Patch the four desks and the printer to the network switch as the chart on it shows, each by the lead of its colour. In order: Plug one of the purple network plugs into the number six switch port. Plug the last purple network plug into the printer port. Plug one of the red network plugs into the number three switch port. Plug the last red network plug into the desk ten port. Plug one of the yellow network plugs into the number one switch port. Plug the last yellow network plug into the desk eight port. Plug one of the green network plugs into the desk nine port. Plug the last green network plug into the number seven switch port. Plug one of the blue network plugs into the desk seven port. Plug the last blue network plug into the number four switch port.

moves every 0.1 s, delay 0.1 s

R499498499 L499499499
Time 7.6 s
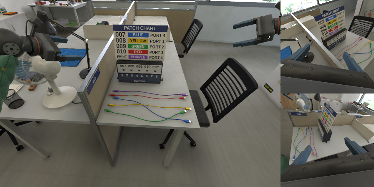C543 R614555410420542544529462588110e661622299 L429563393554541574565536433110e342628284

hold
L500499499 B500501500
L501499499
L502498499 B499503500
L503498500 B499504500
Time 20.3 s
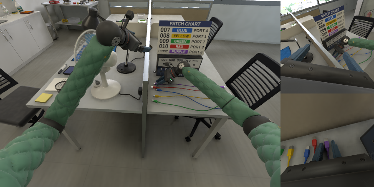C544 R534653442424565507509500600026e634624325 L505563411554541574565536433110e398630333

R499499499500500500474
hold
hold
hold
hold
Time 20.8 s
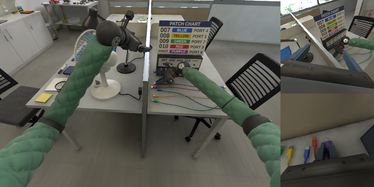C544 R534653442424565507509500600013e634624325 L505563411554541574565536433110e398630333

hold
R500486499500501500500
R502472498500503500500
R506459496501508500500
R511454493501513500500
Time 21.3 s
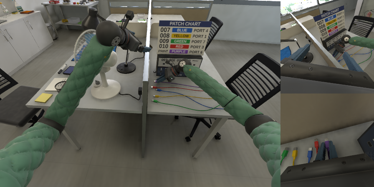C544 R535646441425565509512500599013e636622325 L505563411554541573565536433110e398630333

R514459492500517500500
R515470492500519500500
R515479492500519501500
R515483492500520501500
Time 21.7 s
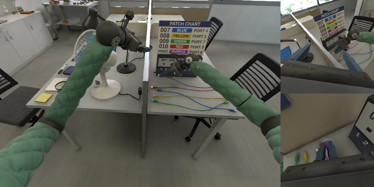C543 R541631439430565528536500593013e646617320 L505563411554541574565536433110e398630333

R515487491500520500500
R515490491500520500500e513500485
R516492491500520500500e510502486
R516493492500519500500
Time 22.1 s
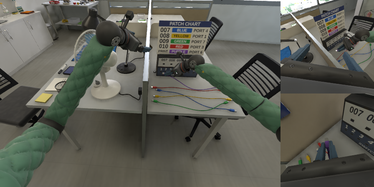C543 R548627435440565547561500579013e655614312 L505563412554541573565536433110e397630333

R516494493500519500500
R517495494500519500500
R518497495500520499500
R518497496500520499500
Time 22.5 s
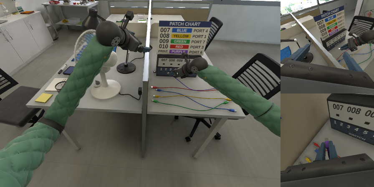C543 R555625433455565561581500559013e660615306 L505563412554541573565536433110e397630333

R520499498500520500500
R522501500500520500500
R525504503500520500500
R527507507500519499500
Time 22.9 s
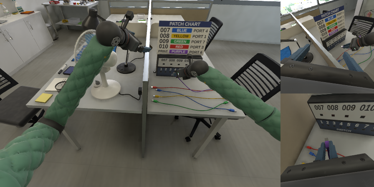C543 R564626433474565572594501533013e660618302 L505563412554541573565536433110e397630333

R533513514500519499500
R537520521500519499500
R538524529501518500500
R533524533501515500500
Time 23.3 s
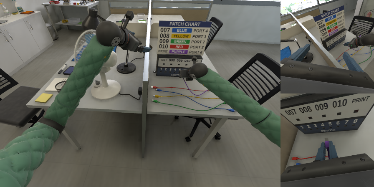C543 R578633440494565576600500507013e658622301 L505563412554541573565536433110e397630333

R525522532500511499500
R516516528500507499500
R506510520
R502505514
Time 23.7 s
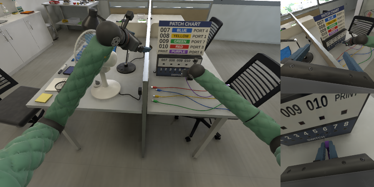C543 R588642452505565576600500493013e652627305 L505563412554542573565536433110e397630333

R500502507
hold
hold
hold
R500497502
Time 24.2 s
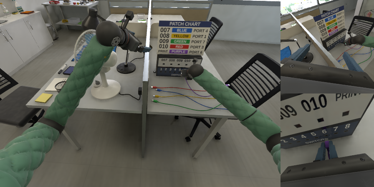C543 R589643455505565576600500493013e650627307 L505563412554541574565536433110e397630333

R500497506
R500498507
R500498506
R500498505
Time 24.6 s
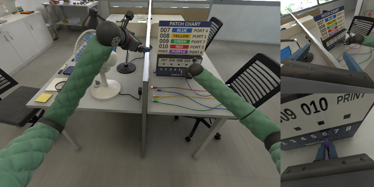C543 R589643458505565576600500493013e649627308 L505563412554541574565536433110e397630333

R499497504
hold
hold
hold
R500498505
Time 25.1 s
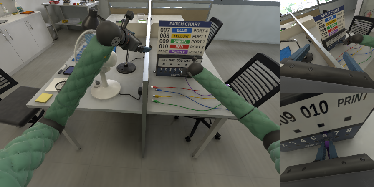C543 R589643459505565576600500493013e648627309 L505563412554541574565536433110e398630333

R500498509
R500498511
R500498512
hold
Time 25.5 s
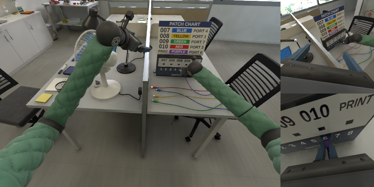C543 R589643462505566575600500493013e647627311 L505563412554541574565536433110e398630334

R501498508
hold
hold
R500498503501500500500
R500498500501500500513
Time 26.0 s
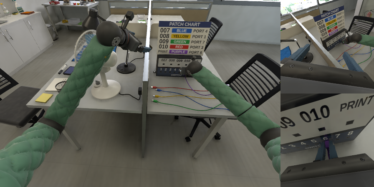C543 R589643462505566575600500493013e646627312 L505563412554541574565536433110e398630334

R499498499
R499498499501500500500
hold
hold
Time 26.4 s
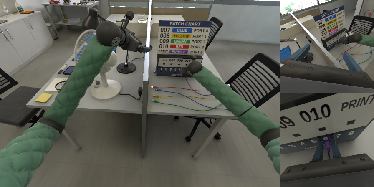C544 R589643461505566575600500493026e646627311 L505563412554542573565536433110e397630333

R499497498500500500500
R499496497
R499490490e503496500
R500481480500501500500
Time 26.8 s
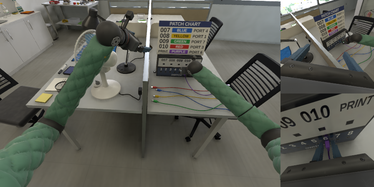C543 R589643461505566575600500493026e647627311 L505563412554541574565536433110e397630333

R504470469500503500500
R508465463500506500500
R517464463500511500500
R525466468500516500500
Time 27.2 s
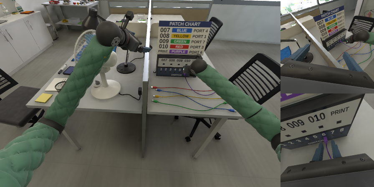C543 R591633450509566575599500488026e654623306 L505563412554541574565536433110e397630333

R530474477500519499500
R533481486500519499500
R535487492500520500500
R536491494501520500500e503491506
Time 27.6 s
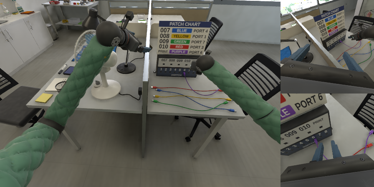C543 R603622440526566571594500465026e658621303 L505563412554541573565536433110e397630333

R535494495501520499500e509478509
R538495495500521499500e513470509
R537498495500520499500e512469509
R538503494500519499500e511472507
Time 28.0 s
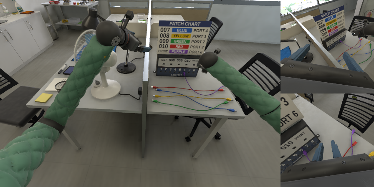C543 R618620438546565561580500439026e663612304 L505563412554541574565536433110e397630333

R539507494500519500500e509474507
R542511494500520500500e508475506
R543516493501520500500e507474507
R543521493500519499500e506475507
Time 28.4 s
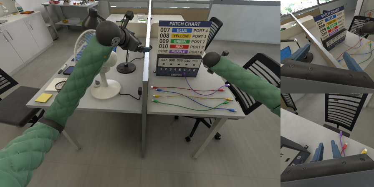C543 R635623436561565546560500420026e668600305 L505563412554541574565536433110e397630333

R544526494500518499500e503479508
R543531495500516500500e499492506
R534530497500511500500e495504505
R522527500500506500500
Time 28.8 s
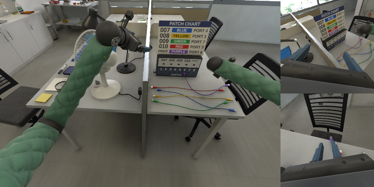C543 R653635434571564529537500407026e672591305 L505563412554541574565536433110e397630333

R513519501500503500500
R507512500
R503505500
hold
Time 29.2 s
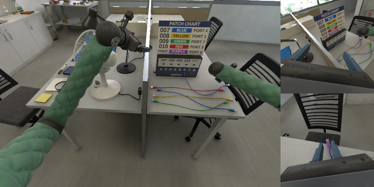C543 R660644434573564524531500405026e670593305 L505563412554541574565536433110e397630333

R499498499
hold
R500499499
R504506501500497500500
R508514502500495500500
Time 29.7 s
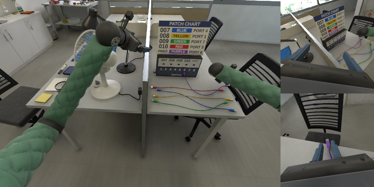C543 R661645434573564524531500405026e670594305 L505563412554541574565536433110e397630333

R508515501500496500500
R504511500500497500500
R501506500
R500503500
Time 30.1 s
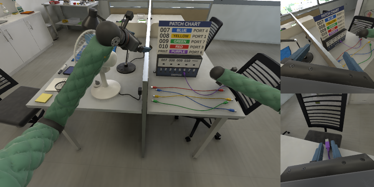C543 R664651435571564528536500407026e671595304 L505563412554541573565536433110e397630333

hold
R499499499
R499498498501500500474
hold
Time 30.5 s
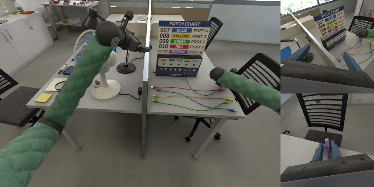C543 R664653436571564528537500407026e671595303 L505563412554541574565536433110e397630333

R499498499
hold
hold
hold
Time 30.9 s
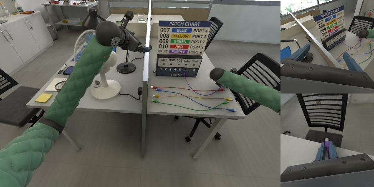C543 R664653435571564529537501407013e671595303 L505563412554541574565536433110e397630333

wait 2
R498485499
R496471498499498500500
R489456496500494500500
R480451494500489500500
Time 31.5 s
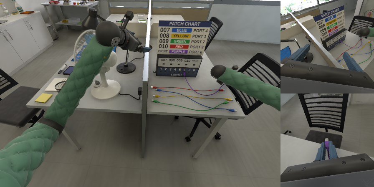C544 R663646435571564530539500408013e672594303 L505563412554542573565536433110e397630333

R471453492500485500500
R465461491500481500500
R463471490500480500500e510487489
R463478490500480500500e508489491
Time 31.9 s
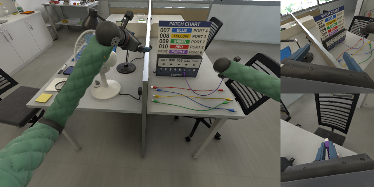C543 R650629432562564546559500419013e678587297 L505563412554541574565536433110e397630333

R462483491500480500500e506493492
R462486491500479500500e505495492
R462488493500480500500e504496494
R461489495500480500500e502496498
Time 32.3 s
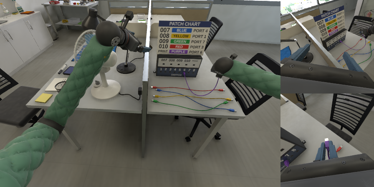C543 R635622429547564561580500440013e682582292 L505563412554541573565536433110e397630333

R460490499500479500500
R461492504500479501500
R460496512500480501500
R460500522500480500500
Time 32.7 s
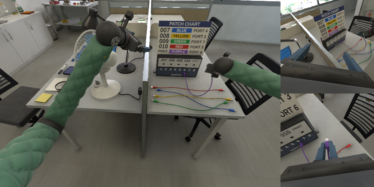C543 R619619430527564572594500465013e683579291 L505563412554541574565536433110e397630333

R462506534500482500500
R468510542501485501500
R477511541501489501500e478513532
R488508534501494500500
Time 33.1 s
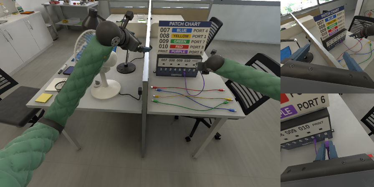C543 R605623444509564576599500489013e677584300 L505563412554542573565536433110e397630333

R495504524500497500500
R498503515
R501500507
R500499502
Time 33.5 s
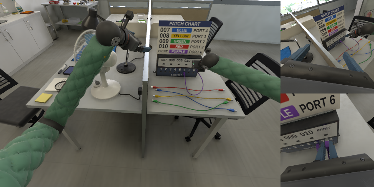C543 R603626454505564576600500493013e672586307 L505563412554541574565536433110e397630333

hold
hold
R499498503
R499498506
R499497507
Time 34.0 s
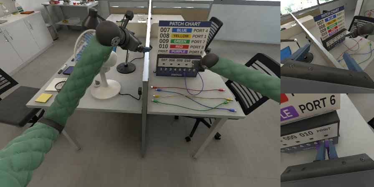C543 R603626455505564577600500493013e671587308 L505563412554541574565536433110e397630333

R500497506501501500500
R501497505
R500498504
hold
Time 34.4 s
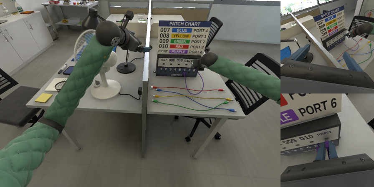C543 R603625457506564577600500492013e670587310 L505563412554541574565536433110e397630333

hold
hold
R500499505
R500498509
R500498513
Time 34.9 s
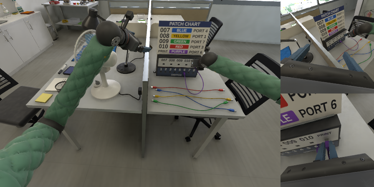C543 R603625458506564577600500492013e670588311 L505563412554541574565536433110e397630334

R500498515
R501498514
hold
hold
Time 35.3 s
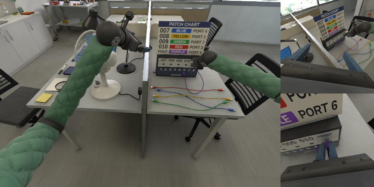C543 R603625460506566575600500492013e668587313 L505562413554541574565536433110e397630335

R500499504
R500500494e503500496
R499500489e504500494
R498500485
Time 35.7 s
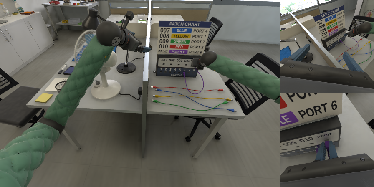C543 R603625459506564577600500492013e669587311 L505563413554542573565535433110e397630333

R497499486
hold
hold
hold
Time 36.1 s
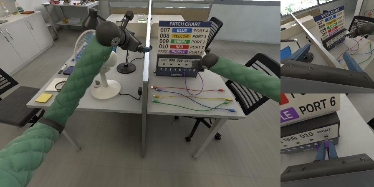C543 R603625455506564577600500492013e671587308 L505563412554541574565536433110e397630333

hold
hold
R499498498505500500500
R499499498510500499500
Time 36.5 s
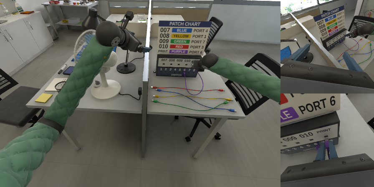C543 R603626455506564577600500492013e671587308 L505563412554542573565536433110e397630333

R499500499512500499500
R499499500512499499500
R499499501508499499500
R500498503503500500500
